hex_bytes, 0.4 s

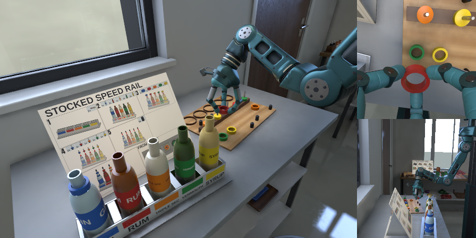R 144 355 641, 1 100 1, 94 -1 33, 32, tips 0 -26 151, 20 12 151, -21 12 151. Base. Camera 503, -3 52 85, 100 6 0

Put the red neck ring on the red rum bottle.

67D42B5AF7F1808605E1F800800800800800800800800800800800800
